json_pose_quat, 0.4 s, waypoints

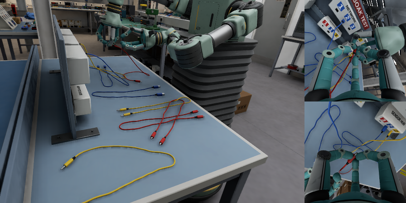R 603 -72 187, 20 -2 -98, 1 -100 3, 7, tips 0 -15 132, 9 5 131, -8 5 132. L 535 -33 214, 99 -14 -9, 9 -1 100, 26, tips 0 21 146, 19 -11 147, -18 -10 147. Base. Camera 827 859 384, -41 -79 -46, -90 43 8
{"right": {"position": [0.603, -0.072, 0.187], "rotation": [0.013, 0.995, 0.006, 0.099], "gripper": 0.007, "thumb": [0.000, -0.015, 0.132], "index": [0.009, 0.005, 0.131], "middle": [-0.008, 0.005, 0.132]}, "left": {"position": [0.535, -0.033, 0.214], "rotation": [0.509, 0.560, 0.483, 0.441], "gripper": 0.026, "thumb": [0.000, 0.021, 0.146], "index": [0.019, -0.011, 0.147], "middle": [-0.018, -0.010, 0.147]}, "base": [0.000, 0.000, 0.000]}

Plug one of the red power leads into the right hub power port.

{"right": {"position": [0.602, -0.070, 0.187], "gripper": 0.000, "thumb": [0.000, -0.006, 0.126], "index": [0.006, -0.002, 0.128], "middle": [-0.004, -0.003, 0.127]}, "left": {"position": [0.551, -0.058, 0.196], "rotation": [0.523, 0.544, 0.474, 0.454], "index": [0.019, -0.011, 0.146]}}
